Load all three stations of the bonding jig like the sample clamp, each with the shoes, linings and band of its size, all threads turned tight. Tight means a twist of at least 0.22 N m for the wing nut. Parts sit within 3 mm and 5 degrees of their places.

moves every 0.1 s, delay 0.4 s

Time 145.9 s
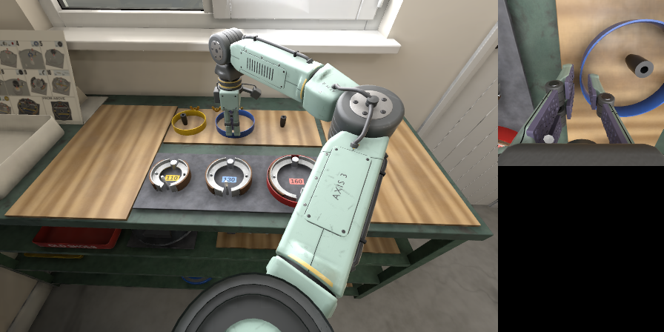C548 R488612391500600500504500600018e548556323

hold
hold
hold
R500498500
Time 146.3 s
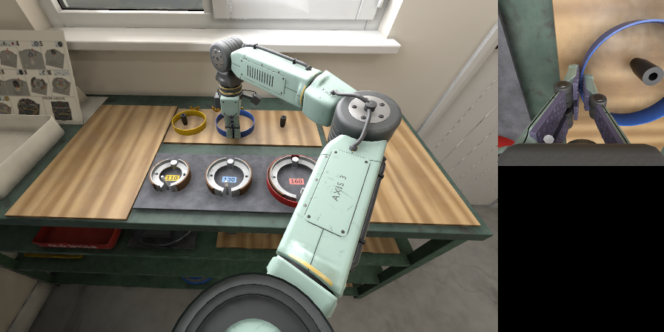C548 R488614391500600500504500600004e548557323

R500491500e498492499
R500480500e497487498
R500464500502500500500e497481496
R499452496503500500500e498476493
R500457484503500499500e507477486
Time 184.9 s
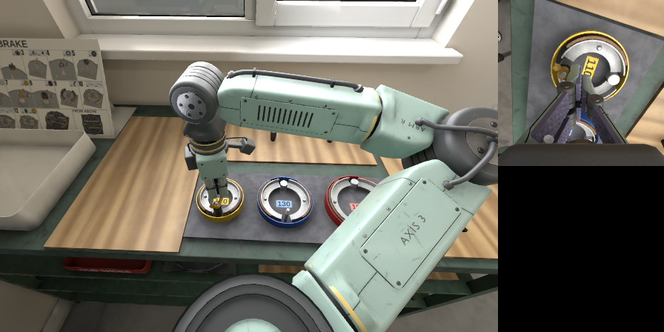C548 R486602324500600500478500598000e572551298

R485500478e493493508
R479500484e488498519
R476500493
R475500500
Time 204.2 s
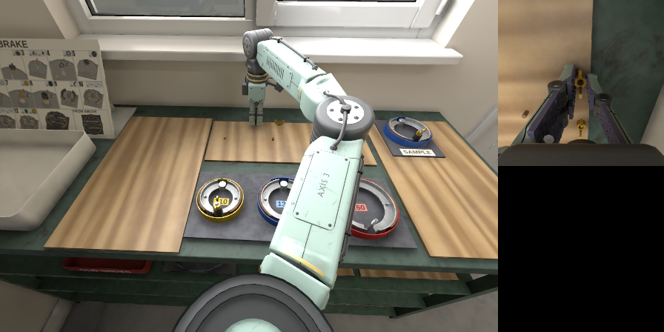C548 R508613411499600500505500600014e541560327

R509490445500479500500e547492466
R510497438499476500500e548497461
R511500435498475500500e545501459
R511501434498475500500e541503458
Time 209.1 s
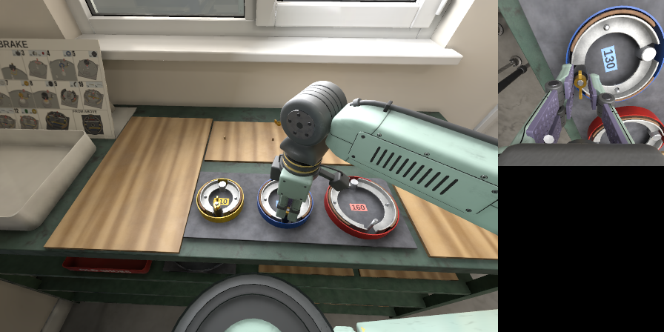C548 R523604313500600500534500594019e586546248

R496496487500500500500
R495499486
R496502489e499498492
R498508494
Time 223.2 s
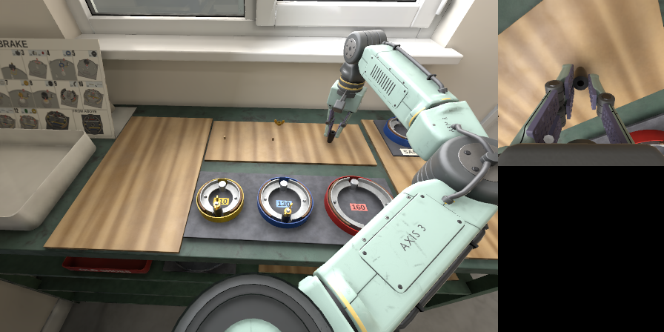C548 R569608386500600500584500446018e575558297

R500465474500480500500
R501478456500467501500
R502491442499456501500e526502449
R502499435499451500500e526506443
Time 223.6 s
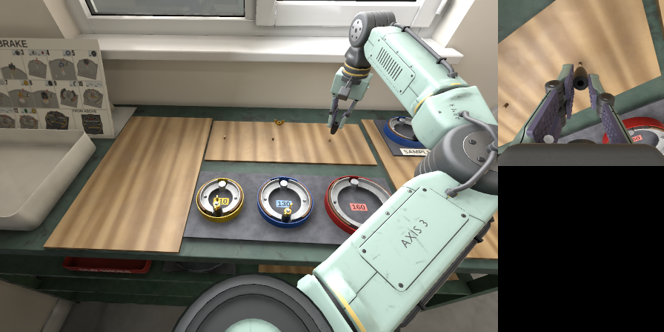C548 R569595385500600500585500448018e574551296

R502500434499450500500e520500439
R501500432498448501500e515499437
R501500433498449501500e508495437
R501501435499450501500e504499437
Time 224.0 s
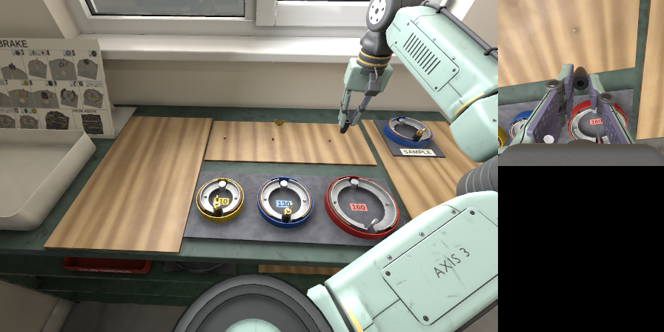C548 R569587366500600501600500497018e583550276

R501501433499449500500e499500434
R501501434499450500500e494501435
R501504440498454501500e492505440
R501511455498465501500e491504454
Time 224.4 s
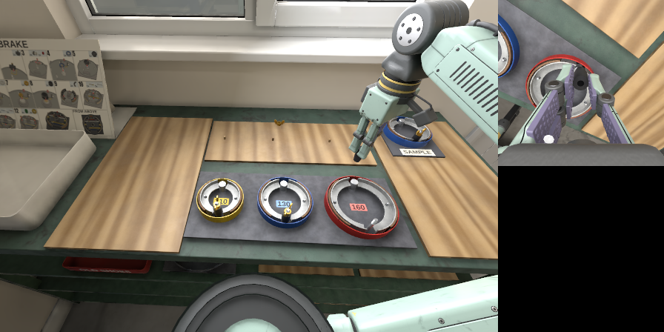C548 R570587341501600501582499558018e587549255

R501517474499480501500e492502471
R500513489499491500500e495499485
R500504497500497500500e498499495
hold
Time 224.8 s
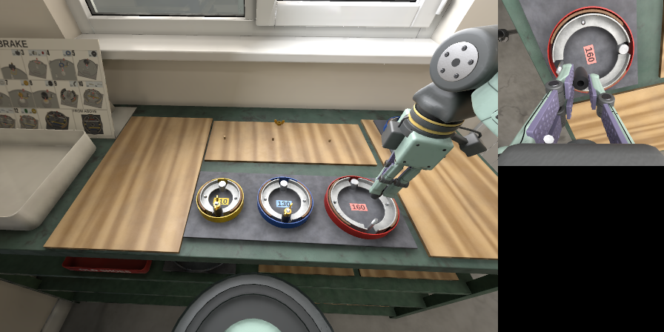C548 R570588314501600501523499597018e585550228

R500500500
hold
R500502499
R500504498501500501500
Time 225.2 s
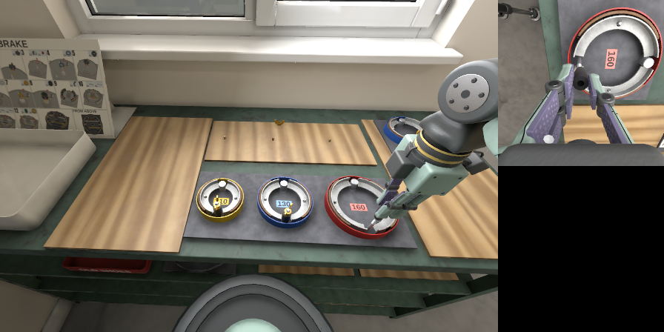C548 R570592307500600500505500600018e583550220

R500505498
R500505499
R500505500
R500505500
R500505500
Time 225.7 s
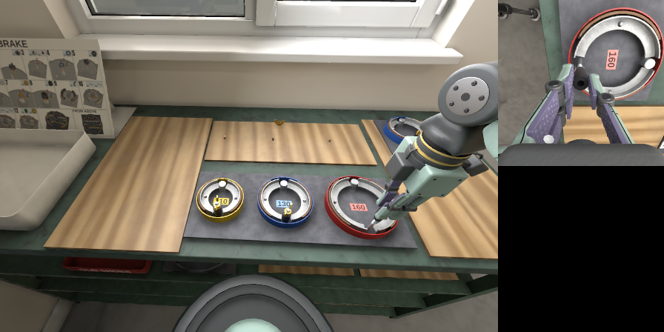C548 R570594307499600501505499600018e583552219

R500506500
R500506500
R499505500
R500505500
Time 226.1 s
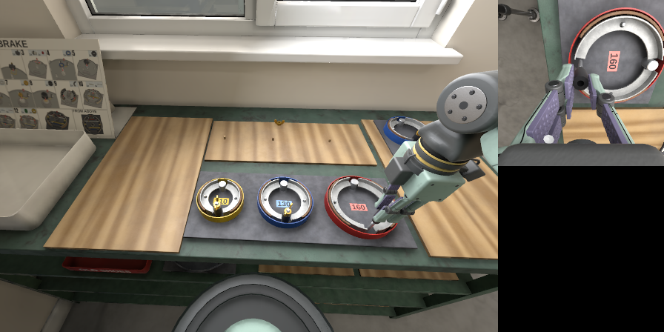C548 R570596307499600501505499600018e583553218

R500505500
R500506500
R500505500
R500505500e499498499
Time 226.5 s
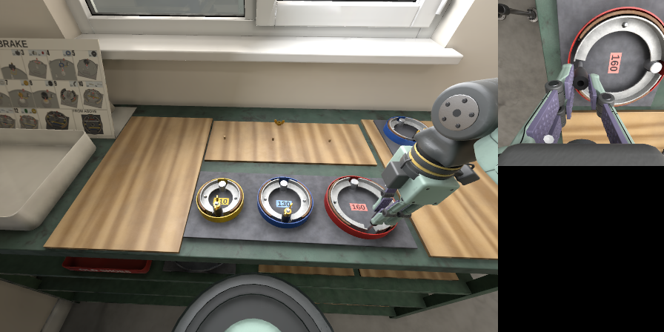C548 R570598307499600501505499600018e584554218

R500505500e499498499
R500506500
R500506500
R500505500
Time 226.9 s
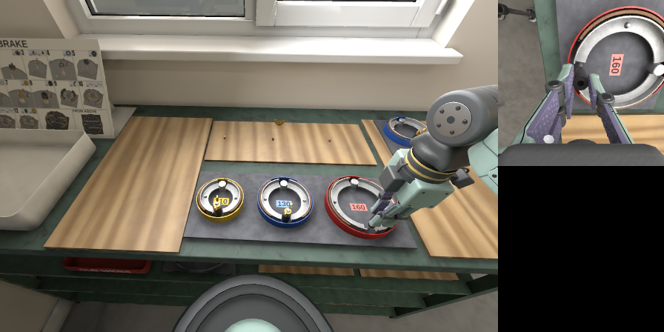C548 R570600307499600501505499600018e584555218

R500505500
R500505500
R500505500
R500505500
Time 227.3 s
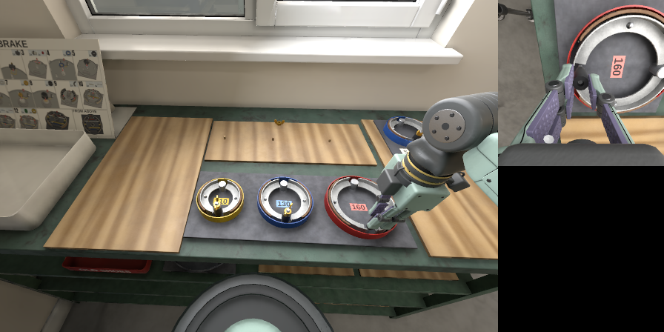C548 R570603307499600501505499600018e584556218

R500506500
R500505500
R500505500
hold
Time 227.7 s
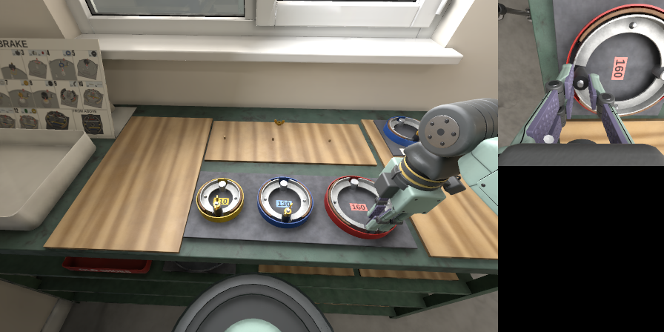C548 R570605307499600501505499600018e584557218

hold
R500502500500500500510
hold
hold
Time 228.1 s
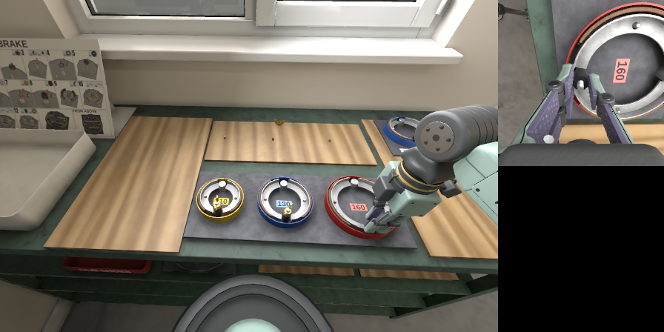C548 R570607307499600501505499600018e584558218

hold
R500497500
R500486500
R499475501e497485502
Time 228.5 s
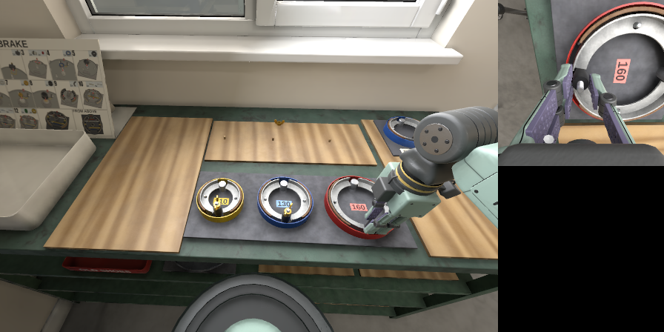C548 R570608307499600501505499600025e585559218

R498474504
R496479509500500500504
R490488525500501500500
R484494541e507484545
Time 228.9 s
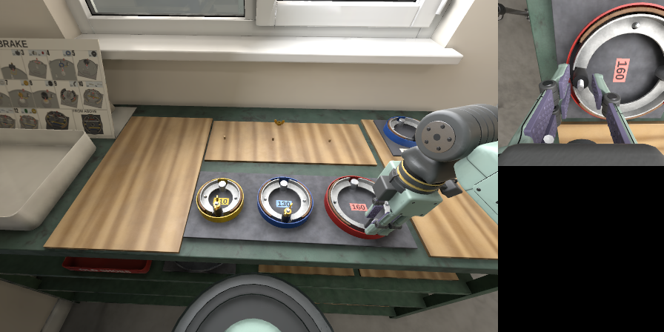C548 R570605307499600501505499600028e584558218

R479499552499501500500e507484556
R477500555e504487561
R477500556500501500500e500491560
R477500556501502500500e496493560
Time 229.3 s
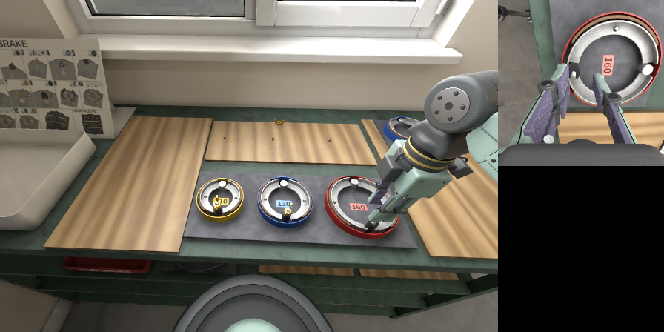C548 R568597312499600501505499600032e585552224

R477500556e492495559
R477500557501501500500e488496559
R477501557501501499500e484498557
R477500557501502499500e480500557
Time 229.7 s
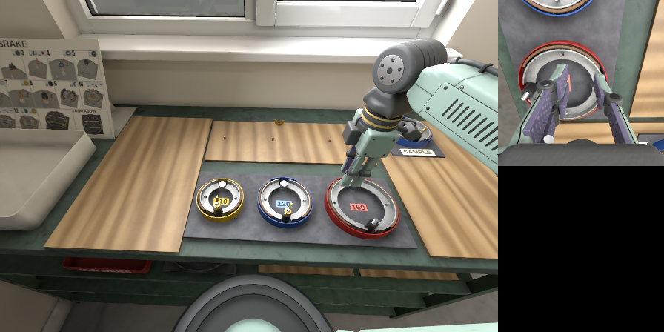C548 R557596337499600500507500600032e586545256

R477500558e476502556
R477500558501501500500e473503554
R477501557501501500500e469505553
R478501556e465506550
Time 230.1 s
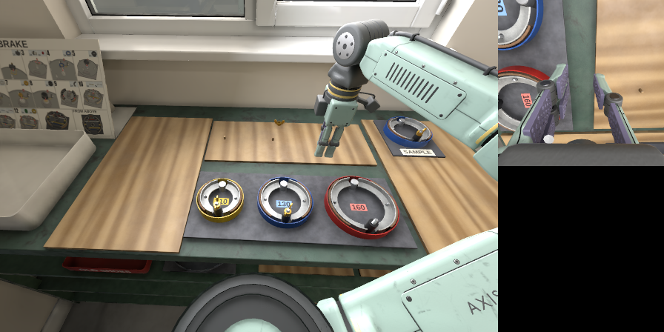C548 R549596358499600500509500600032e581544275

R477501558501501499500e458508550
R477502556501502499500e454510548
R482509545e460512538
R487518534e470514527
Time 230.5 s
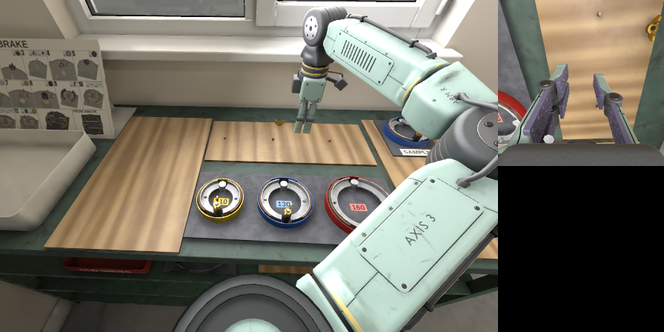C548 R539596382499600499510501599032e570546298

R494525521e485515515
R498526509e498513506
R501516502
R501506500
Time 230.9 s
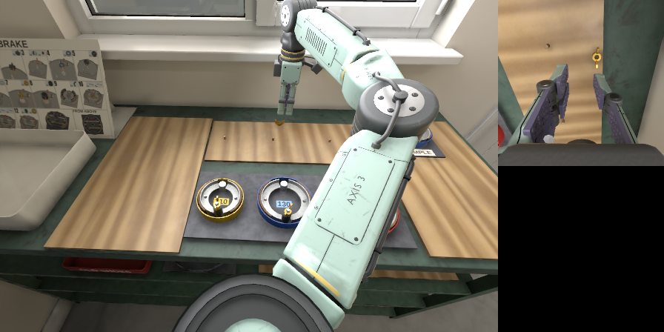C548 R529598406500600499512501599032e548551321

hold
hold
R502510500500501500500
R503519500
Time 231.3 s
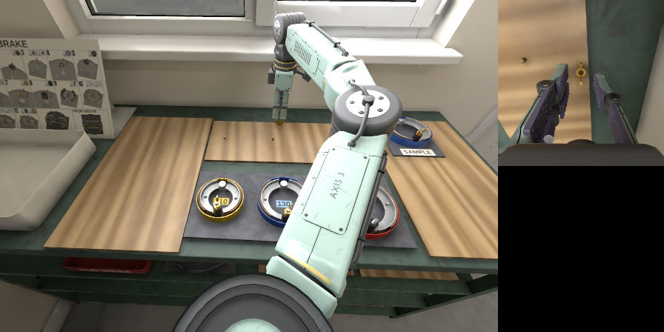C548 R528606410500600500512500599032e548555323

R503524500
R501521500500500500468
R500512500
R500504500
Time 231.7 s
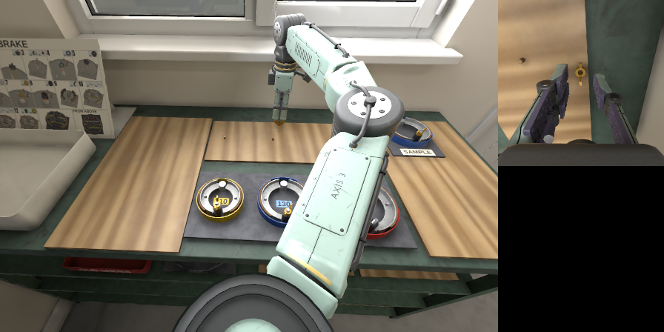C548 R528609410500600500513500599032e549557323

R500500500
hold
hold
R500498500
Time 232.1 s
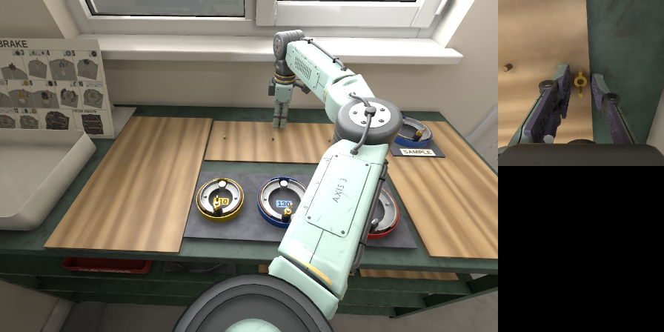C548 R529616410500600500513500599021e550560322

R500490500
R500478500e496487499
R500462498e494480498
R502452493500499500500e497476494
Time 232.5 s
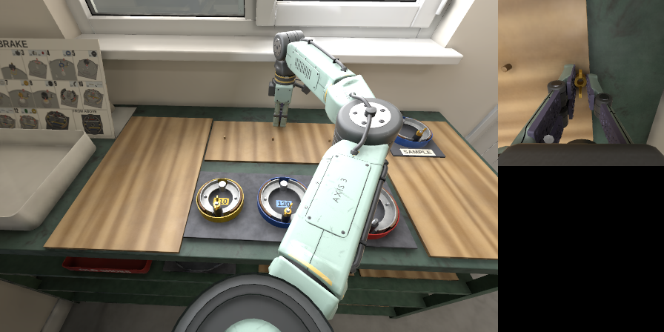C548 R529616410500600500513500599014e550560322

R509460478500495501500e515478482
R516474463500492500500e533481468
R522488449499490500500e544487458
R523496443499489501500e546492451
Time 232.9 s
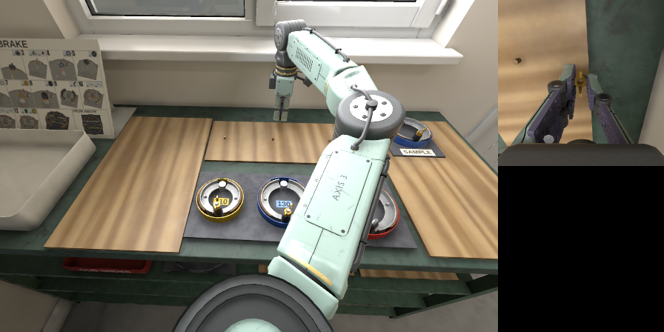C548 R529604409500600500513500599014e549552321

R525501439499488501500e544496447
R526501437499487500500e539497444
R525501438498487500500e533499444
R524501439498488501500e528502444
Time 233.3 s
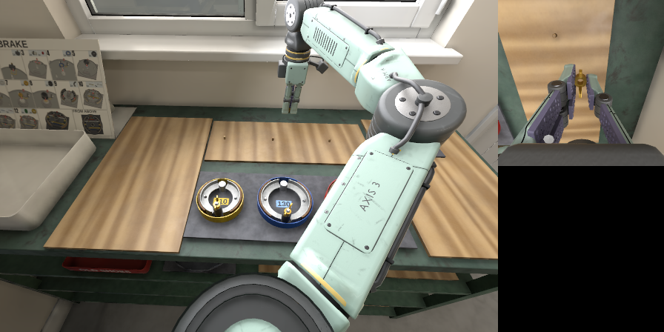C548 R536594393501600501501499600014e565546304

R525501439498488501500e525504441
R525501439499488500500e520505440
R525501438499487500500e517509438
R524501440499487501500e512512439
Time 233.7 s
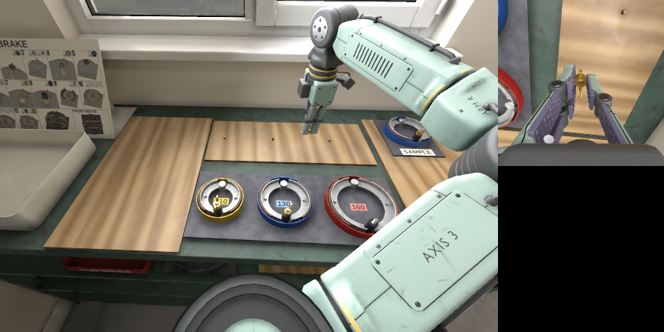C548 R546595367501600501483499599014e580545280

R524501439499488501500e508514437
R524501439499488500500e503515438
R525502439499488500500e496510436
R523504444499489500500e488500437
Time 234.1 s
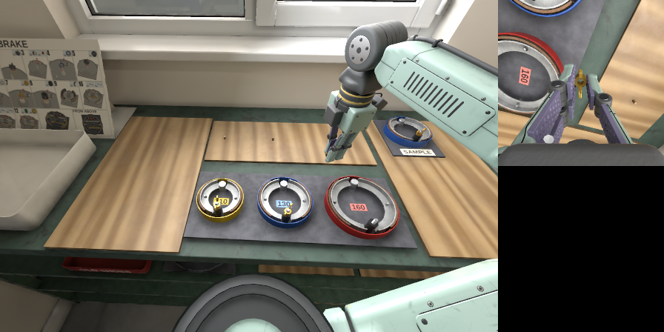C548 R556595341500600501465499594014e587549253

R516511459499491500500e489503454
R509516476499495500500e495510474
R504513490e499509490
R502505497499499500500e500502497
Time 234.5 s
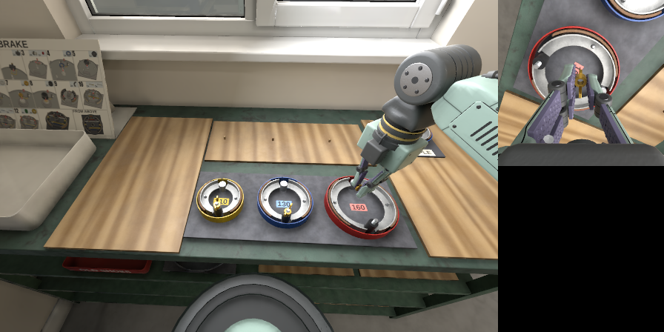C548 R566595316500600501450499587014e586552226

hold
R500500500
hold
R500502499
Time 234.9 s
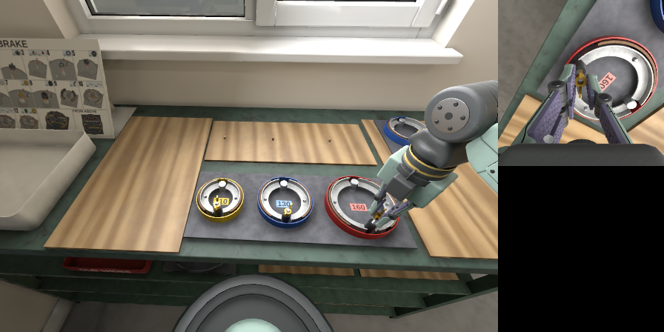C548 R570600307500600500444500583014e584555219

R500504499
R500505500
R500505500
R500506500
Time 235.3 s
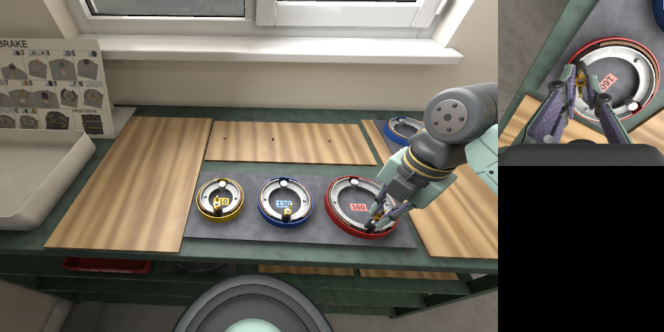C548 R570600307500600500444500583014e584555219

R500506500
R500505500
R500504500500504500500
R500503500500522500500e497492496
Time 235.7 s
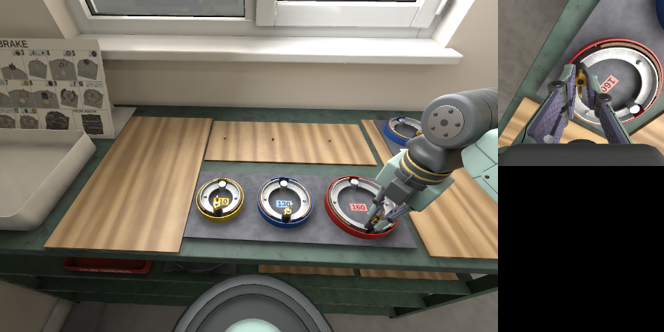C548 R570602307500600500444500583014e584556219

R500503500500543500500e494483495
R500503500500553500500e492479495
R500503500500556500500e491477496
R500503500500555500500
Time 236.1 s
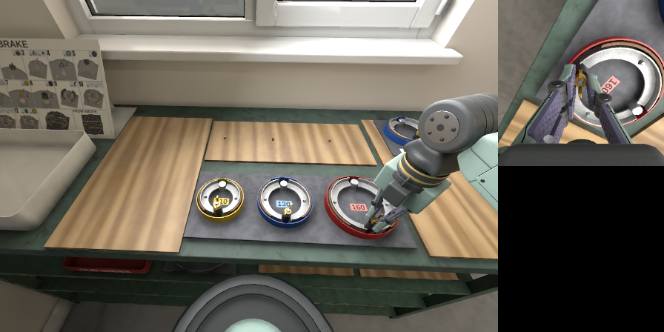C548 R570604307500600500455500589014e584556219

R500503499500556500500e497494499
R500503499500556500500
R500503499500552501500e501504500
R500503500500534501500
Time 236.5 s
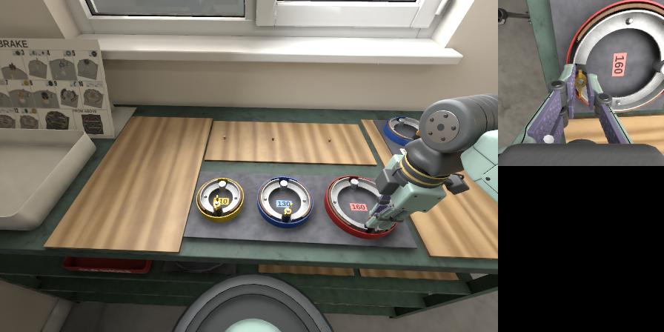C548 R570604307500600500530500595014e581547217

R500503500499513500500
R500503500499503500500
hold
R500500500500500500500
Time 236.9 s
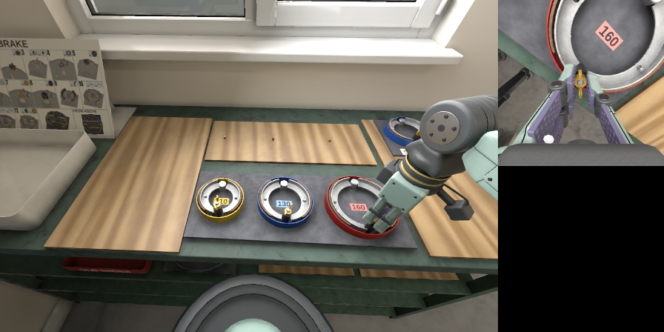C548 R570604307500600501583500555014e581547217

hold
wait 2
R500500500500500500510
R500500500500500500505
hold
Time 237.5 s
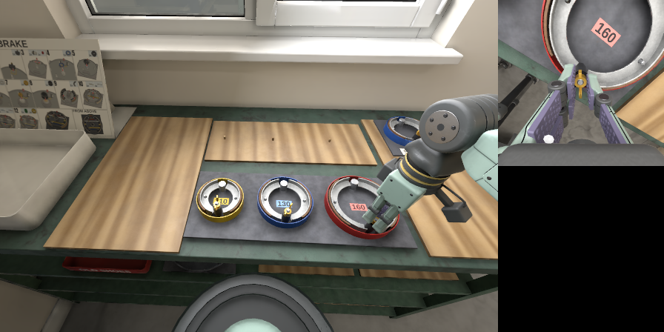C548 R570604306500600500585500553014e581547217

hold
hold
R500498500
R500495500
R500490500
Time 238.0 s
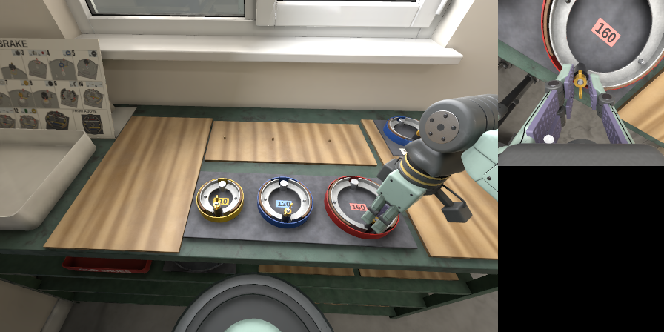C548 R570604306500600500585500553019e581547217

R500486499500500500481
R495489497
R489494494
R487499492e495495493
R489501492
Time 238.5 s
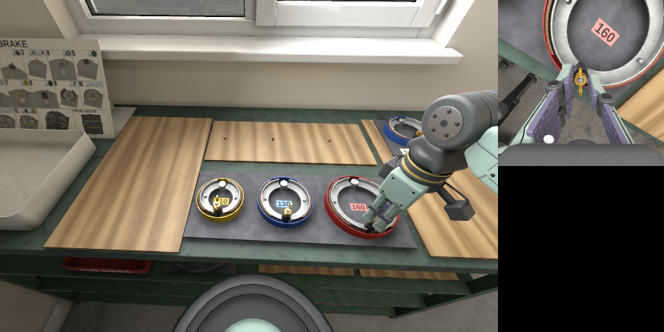C548 R570601306500600500585500553019e580546217

R493506495
R497511500
R498510509
R496504518
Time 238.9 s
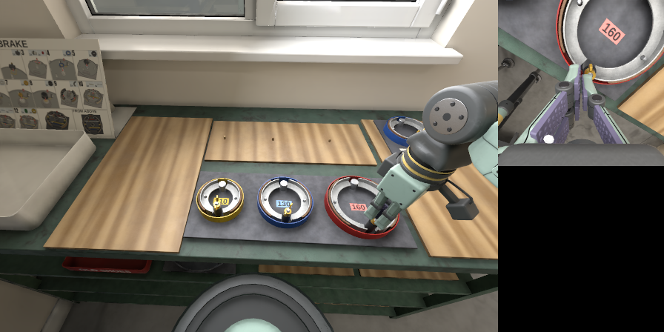C548 R566598304500600500585500553000e578544214

R500500523
R506500525
R515500520e511514519
R521500512e510518510
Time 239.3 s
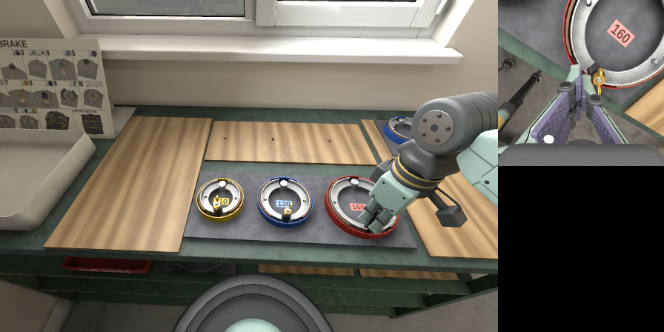C548 R564602306500600500585500553000e580545218

R523500497
R520501481
R518501472
R518500470e490505469
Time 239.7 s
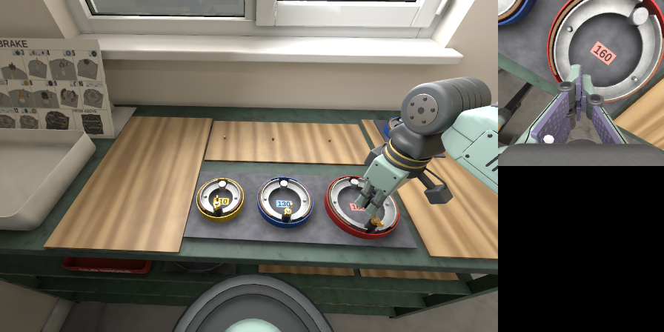C548 R568601315500600500585500553000e585549226

R506500475
R491500479
R480500487
R474501495
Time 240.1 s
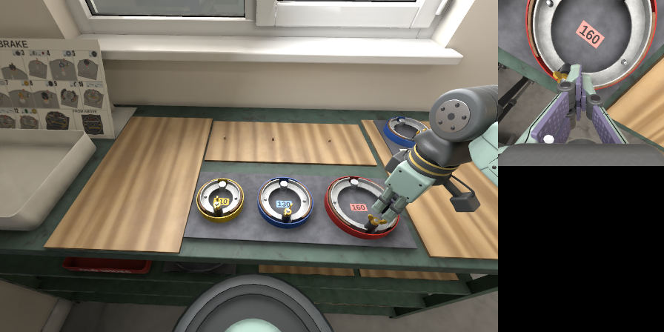C548 R577602307500600500585500553000e582552216

R474501505e502494508
R478500512e504491515
R483500519e506490522
R490500523
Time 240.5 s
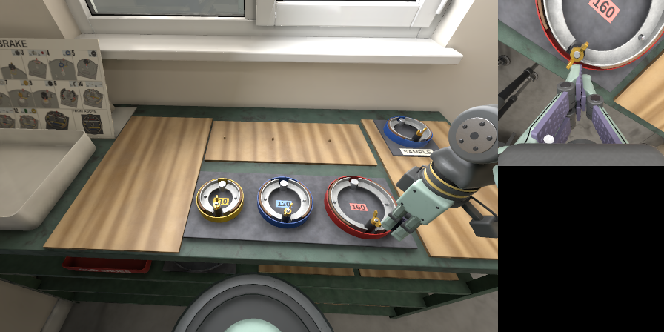C548 R574602300500600501585499553000e580553210

R499500526
R507500526
R515500520
R521500512e502500507
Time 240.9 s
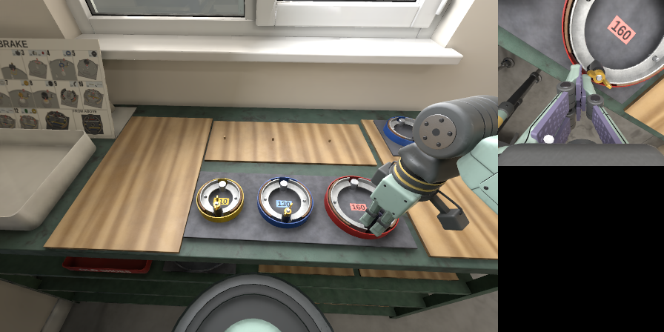C548 R565602304501600500585500553000e581550216

R523500497
R521500481
R519500472
R518501471
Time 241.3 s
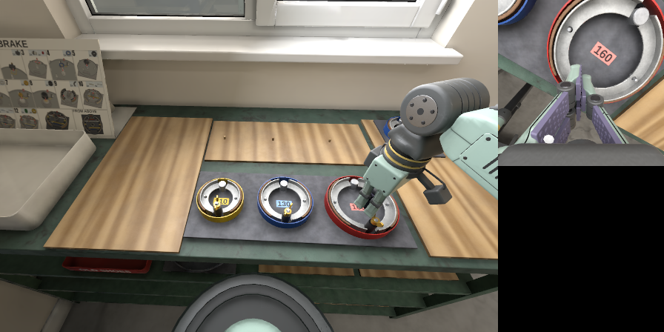C548 R568602314500600500585501553000e585549226

R506501474e490502474
R491500479
R480500487
R475500495
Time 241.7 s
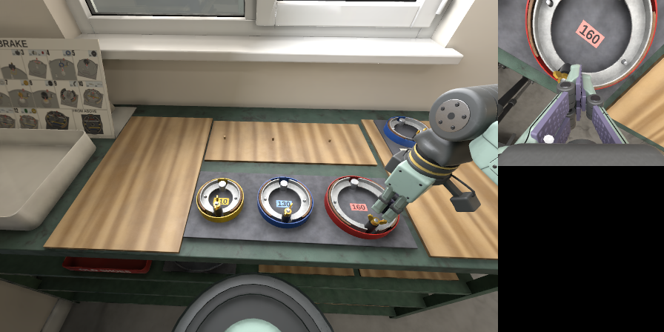C548 R577602307500600500585500553000e582552216

R474500505
R477500513
R483501519e506491522
R491501523e507492524
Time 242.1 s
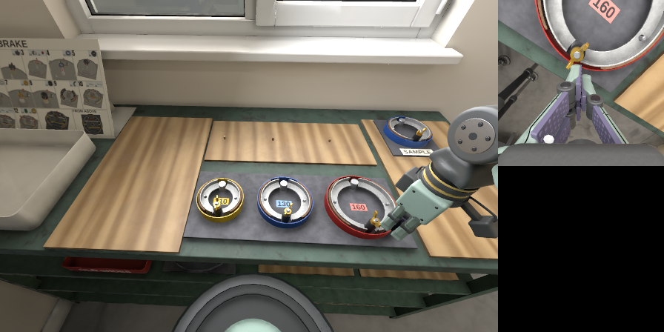C548 R573602300500600500585499553000e579552210

R499500525e507494526
R507500525
R515500520
R521500512
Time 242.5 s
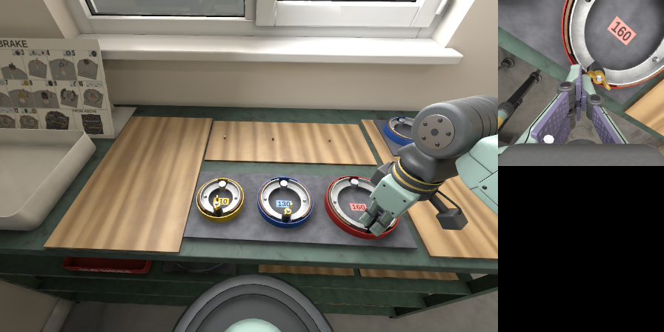C548 R564602305500600500585500553000e582548219

R522500496
R520500481e495505477
R519500472e491504469
R519500470e490505469
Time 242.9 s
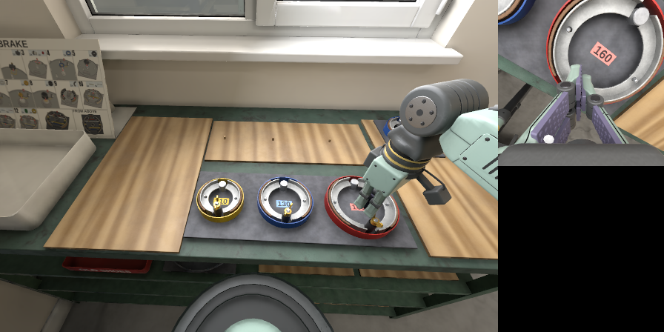C548 R567602314500600500585500553000e584548226

R507500474e491505474
R491501479e492502479
R479501486e494498488
R475500495e498496498
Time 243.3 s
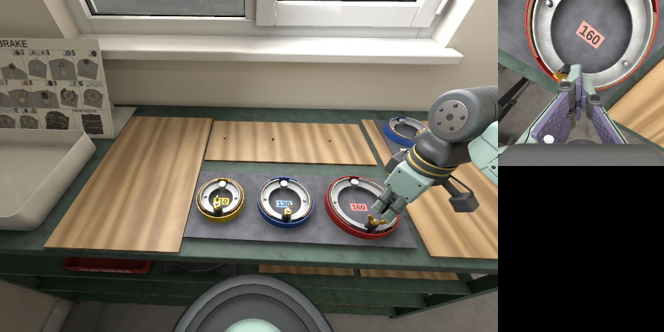C548 R576602308500600500585500553000e583550219

R475500505e502494508
R478500513e505493516
R483500519e507493522
R490500523e508494525
